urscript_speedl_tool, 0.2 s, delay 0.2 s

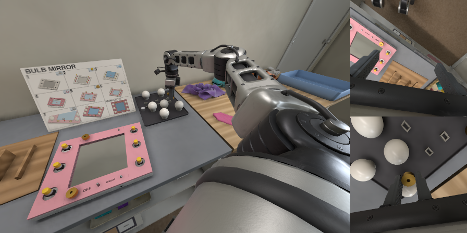R -18 343 604, 0 100 1, 16 0 99, 26. L -321 30 -62, 0 100 0, -68 0 -74, 110. Base. Head -48 39. Camera 426, 0 63 77, 100 0 0

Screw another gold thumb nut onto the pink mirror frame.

speedl(in_tool([0.113, -0.186, -0.003, -0.02, 0.03, -1.67]), a=5) # right
rq_move(254) # right
speedl(in_tool([0.000, 0.000, 0.000, 0.00, 0.00, 0.00]), a=5) # left
rq_move(0) # left
set_base([0.000, 0.000, 0.00])
set_head([0.00, 0.00])
